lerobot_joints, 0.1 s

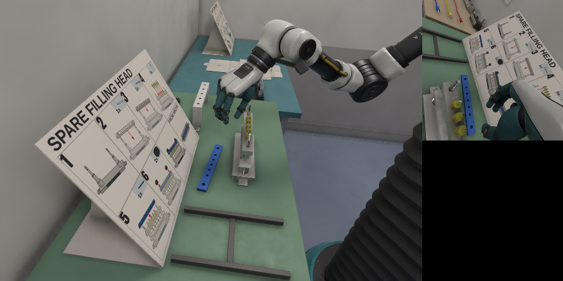R joints 20 23 99 24 -77 -11, 545 -352 132, 9 -11 -99, 97 22 6, 28, tips 15 25 124, 24 68 126, 7 68 125, -10 40 66, -22 39 60. Torso joints 436. Base. Camera 834 154 470, -34 -73 -59, -92 39 6
{"j1.pos": 20.4, "j2.pos": 22.7, "j3.pos": 98.7, "j4.pos": 24.0, "j5.pos": -77.0, "j6.pos": -11.0, "grip.pos": 30, "thumb_x.pos": 14.7, "thumb_y.pos": 24.9, "thumb_z.pos": 124.4, "index_x.pos": 23.9, "index_y.pos": 68.2, "index_z.pos": 125.7, "middle_x.pos": 6.5, "middle_y.pos": 68.4, "middle_z.pos": 125.2, "ring_x.pos": -10.2, "ring_y.pos": 40.1, "ring_z.pos": 66.0, "little_x.pos": -21.7, "little_y.pos": 38.7, "little_z.pos": 59.6, "t1.pos": 435.9, "forward.pos": 0.0, "left.pos": 0.0, "turn_left.pos": 0.0}

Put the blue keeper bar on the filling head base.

{"j1.pos": 23.2, "j2.pos": 22.1, "j3.pos": 93.2, "j4.pos": 28.7, "j5.pos": -75.6, "j6.pos": -22.5, "grip.pos": 30, "thumb_x.pos": 14.7, "thumb_y.pos": 25.0, "thumb_z.pos": 124.4, "index_x.pos": 23.9, "index_y.pos": 68.2, "index_z.pos": 125.7, "middle_x.pos": 6.6, "middle_y.pos": 68.7, "middle_z.pos": 125.1, "ring_x.pos": -10.3, "ring_y.pos": 40.1, "ring_z.pos": 65.9, "little_x.pos": -21.4, "little_y.pos": 38.7, "little_z.pos": 59.7, "t1.pos": 435.9, "forward.pos": -0.1, "left.pos": -0.1, "turn_left.pos": 0.0}
